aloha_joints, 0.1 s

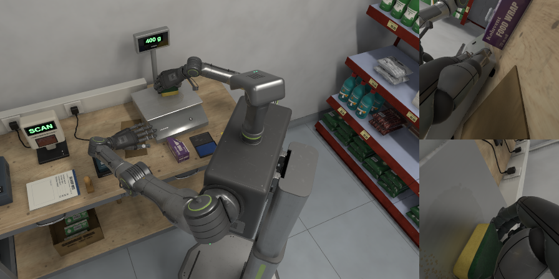R joints 7 57 111 47 -64 -31, 603 -551 1030, 33 -44 -84, 76 64 -4, 78, tips 17 8 148, 25 104 149, 5 103 149, -15 96 145, -33 99 130. L joints 60 -14 23 63 -79 -128, 641 -221 910, 13 -53 -84, 68 66 -31, 35, tips 66 -123 89, 32 -171 115, 5 -182 121, -21 -172 116, -47 -146 102. Torso joints 851. Camera -30 691 2230, 19 -63 -76, -94 -35 5
[1.040, -0.243, 0.397, 1.091, -1.385, -2.237, 0.31, 0.066, -0.123, 0.089, 0.032, -0.171, 0.115, 0.005, -0.182, 0.121, -0.021, -0.172, 0.116, -0.047, -0.146, 0.102, 0.129, 0.993, 1.934, 0.821, -1.112, -0.533, 0.68, 0.017, 0.008, 0.148, 0.025, 0.104, 0.149, 0.005, 0.103, 0.149, -0.015, 0.096, 0.145, -0.033, 0.099, 0.130, 0.851]

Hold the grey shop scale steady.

[1.044, -0.246, 0.392, 1.069, -1.369, -2.224, 0.29, 0.066, -0.123, 0.090, 0.032, -0.171, 0.115, 0.004, -0.178, 0.126, -0.020, -0.168, 0.121, -0.047, -0.146, 0.102, 0.134, 1.022, 1.861, 0.872, -1.058, -0.587, 0.55, 0.018, 0.013, 0.148, 0.025, 0.102, 0.149, 0.005, 0.101, 0.149, -0.015, 0.096, 0.145, -0.033, 0.099, 0.130, 0.851]
